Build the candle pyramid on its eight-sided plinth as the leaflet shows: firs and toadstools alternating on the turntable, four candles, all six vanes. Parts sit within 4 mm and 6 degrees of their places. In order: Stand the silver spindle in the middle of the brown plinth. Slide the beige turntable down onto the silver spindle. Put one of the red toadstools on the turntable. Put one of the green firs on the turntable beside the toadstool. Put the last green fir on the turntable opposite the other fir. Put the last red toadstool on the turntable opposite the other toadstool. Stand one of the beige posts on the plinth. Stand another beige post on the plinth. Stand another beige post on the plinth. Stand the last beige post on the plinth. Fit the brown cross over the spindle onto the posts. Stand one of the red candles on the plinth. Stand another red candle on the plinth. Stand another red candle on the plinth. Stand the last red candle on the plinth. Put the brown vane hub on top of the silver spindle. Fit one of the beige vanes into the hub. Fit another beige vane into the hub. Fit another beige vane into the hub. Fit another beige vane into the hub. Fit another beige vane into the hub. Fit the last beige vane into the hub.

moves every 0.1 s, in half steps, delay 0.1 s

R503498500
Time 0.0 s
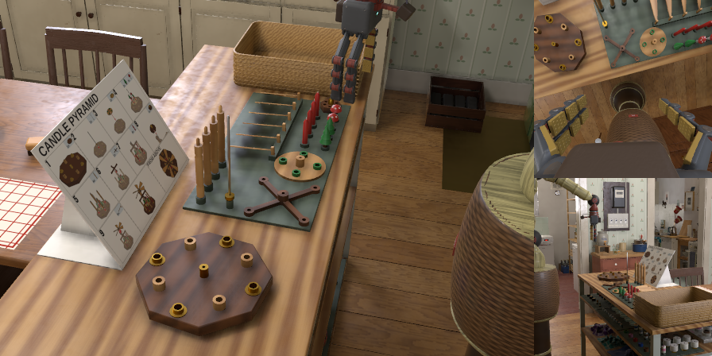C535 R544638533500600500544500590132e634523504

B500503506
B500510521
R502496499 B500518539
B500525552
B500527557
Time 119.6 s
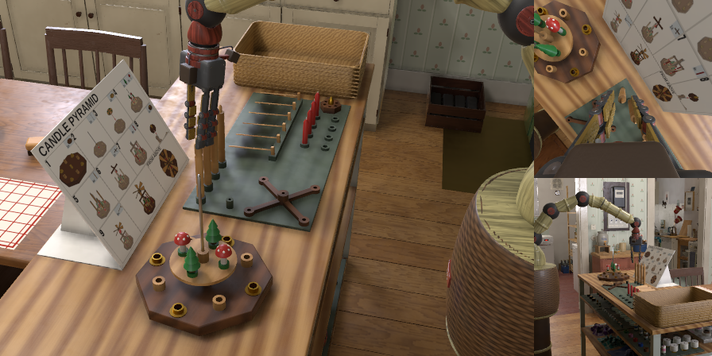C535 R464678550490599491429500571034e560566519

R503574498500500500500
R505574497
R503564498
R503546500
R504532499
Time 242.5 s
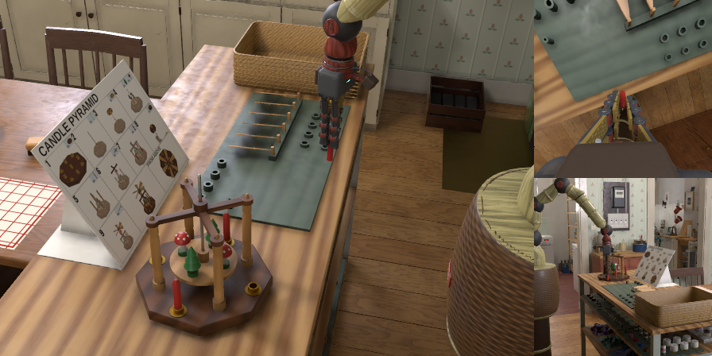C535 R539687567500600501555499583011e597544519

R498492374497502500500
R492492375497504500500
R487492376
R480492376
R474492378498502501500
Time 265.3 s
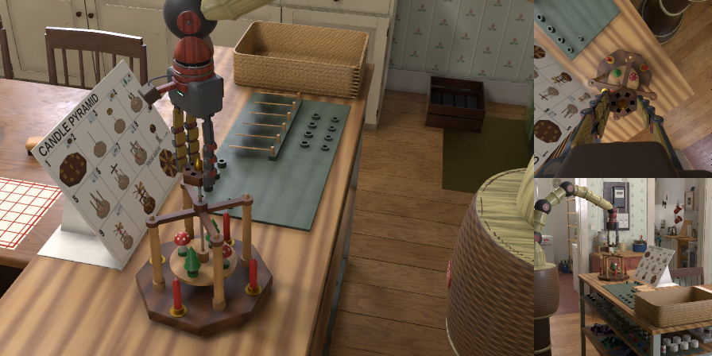C535 R471653482499600501561501421053e571547484

hold
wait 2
R503502500
R504508502
R504512502
R504508502500500500517
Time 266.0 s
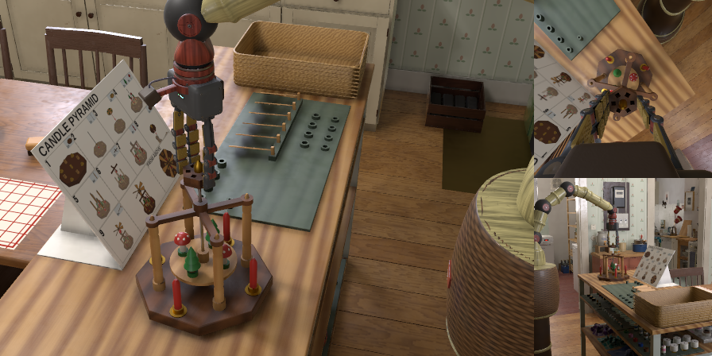C535 R471654482499600501561501421053e571548484

R504502502
hold
hold
hold
hold
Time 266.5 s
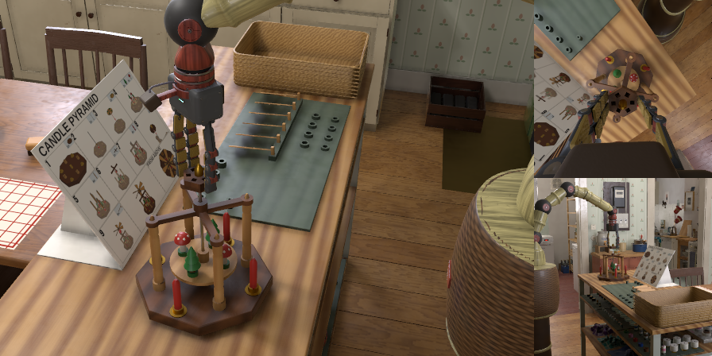C535 R471656482499600501561501421062e570548484

hold
hold
R503486500
R503472500
R503448500
R504434502
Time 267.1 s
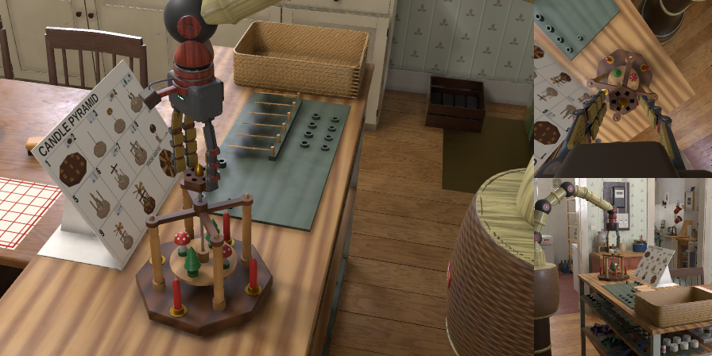C535 R471653482499600501561501421070e571547484

R504436502
R504452502
R501468502
R501482502
hold
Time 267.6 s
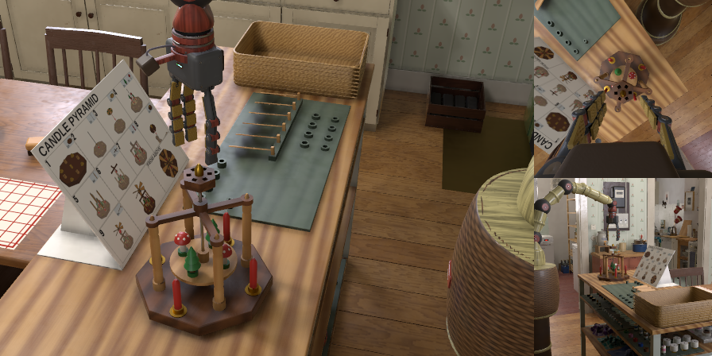C535 R471640482499600501561501421070e574544484

hold
hold
hold
B501494500
B504482500
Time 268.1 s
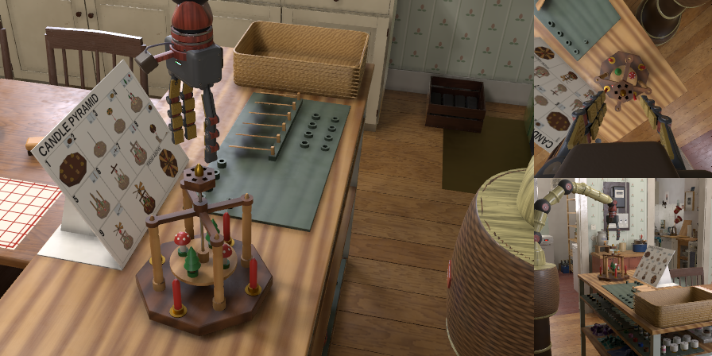C535 R471640482499600501561501421070e574544484

R503496508498500501500 B507470500
R503496515 B510459500
B512450500
B513443500
B514439500
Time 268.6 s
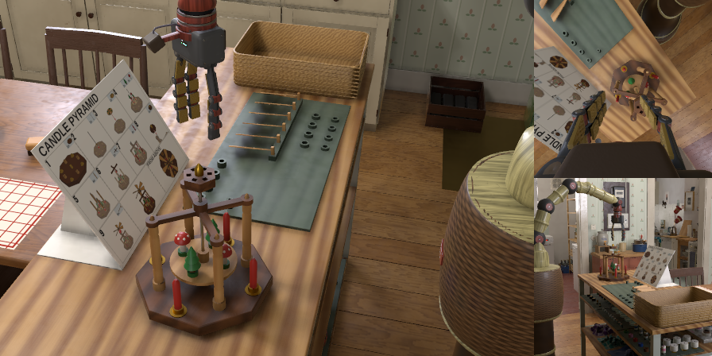C535 R471640504499600500561501421070e574544502

B514437500
B514438500
B513442500
B512449500
B510457500
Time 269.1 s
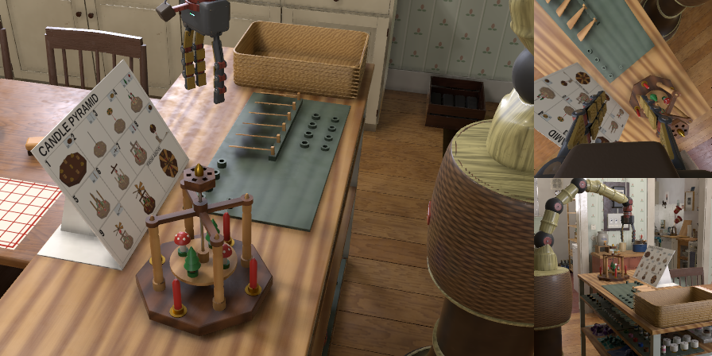C535 R472639537499600500561501421070e575544535

B507468500
B504480500
hold
hold
hold
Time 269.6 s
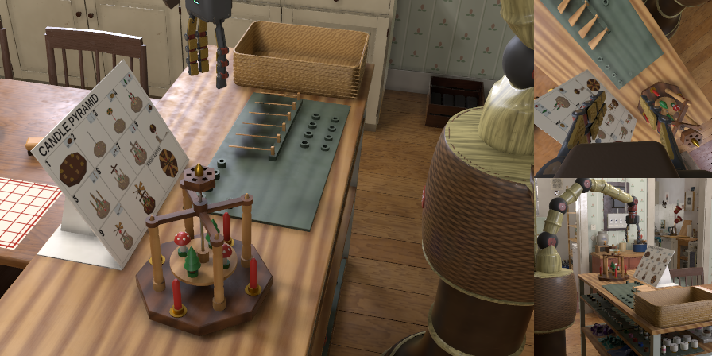C535 R472639549499600500561501421070e575544550

hold
hold
hold
hold
hold
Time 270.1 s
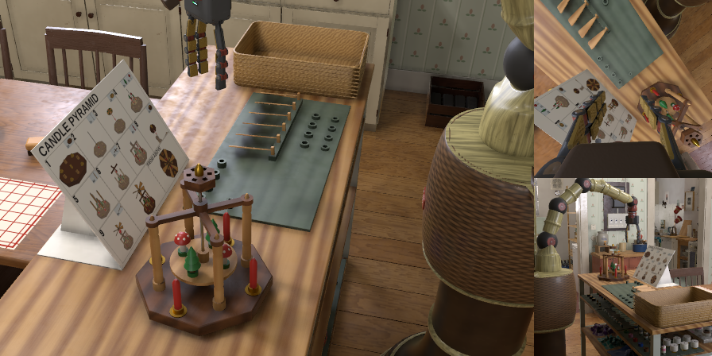C535 R472640549499600500561501421070e575544550

hold
hold
R503486505
R506476508500498500500
R510466517501490502500
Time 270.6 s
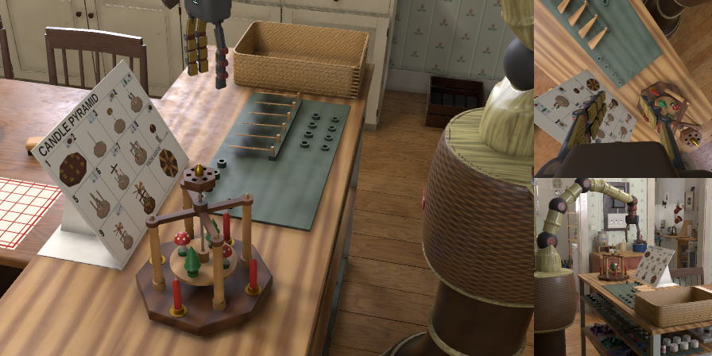C535 R472638549499600500561501421070e575544550

R516468533501482502473
R521482554501474502500
R527502572502464503500
R531524581502458503500
R532534586503454505500
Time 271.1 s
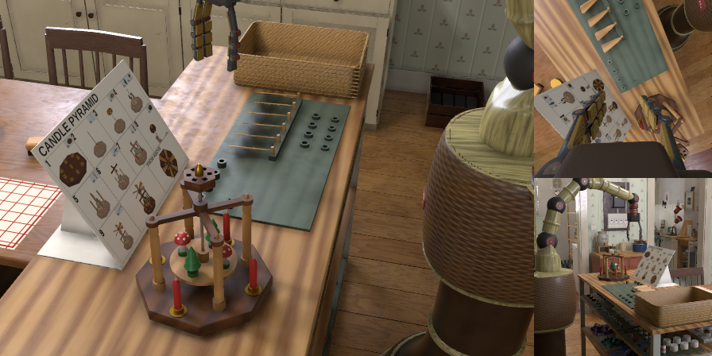C535 R476635561496600501578504438070e580540554

R533540587503454505500
R533540587503454505500
R536542588503454505500
R536540588502454506500
R536542588501452504500
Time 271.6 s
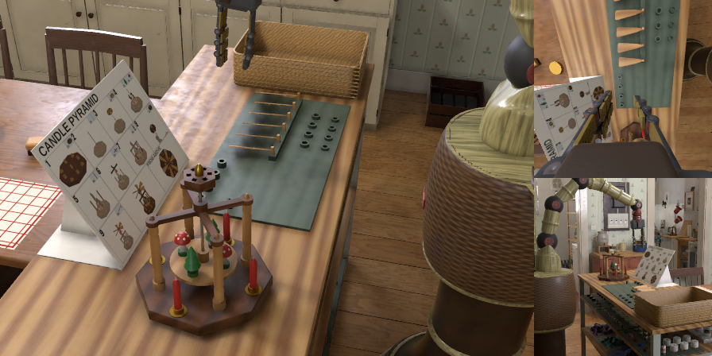C535 R484647584491600501597509476043e586539562

R533542587501452504500
R533542587501454504500
R535542586502454506500
R535542586502452506500
R535542586499452506500
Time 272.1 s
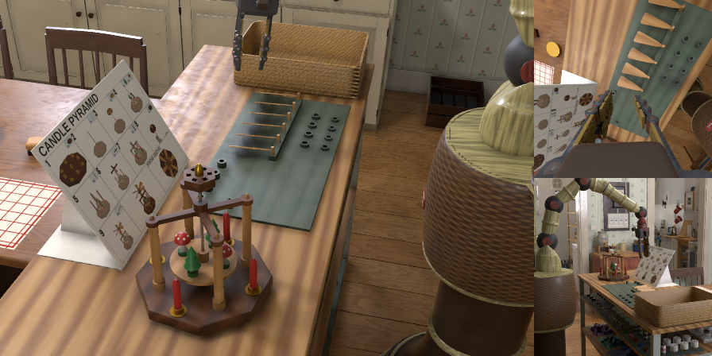C535 R492659608487599496597513519043e587542572

R532540586499454506500
R533542584498454504500
R533542584498452504500
R533542584498452504500
R533542584498454504500
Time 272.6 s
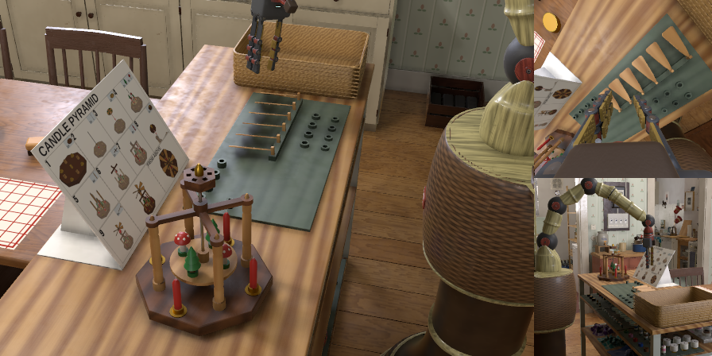C535 R500671631487598487579518558043e585549587

R533542584498454504500
R534542582498454504500
R534542582498452504500
R534542582498452504500
R532544583497454502500
